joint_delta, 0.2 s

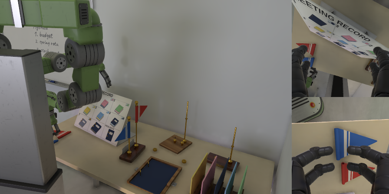R joints -52 7 43 31 27 -86 7, 385 208 73, 6 14 -99, 35 92 15, 23, tips 18 -20 130, 18 20 130, -18 20 131, -18 -19 130. L joints -21 45 34 28 129 135 -119, 635 -19 333, 0 0 -100, 0 -100 0, 126, tips 18 74 147, 18 -74 147, -18 -74 147, -18 74 147. Torso joints 844. Base. Camera -736 -575 815, 92 16 -36, 18 -98 2

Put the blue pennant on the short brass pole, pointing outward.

R497542429474475571469499t500500500i500500500m500500499r500500500 L500501499500500500500500 B500500500
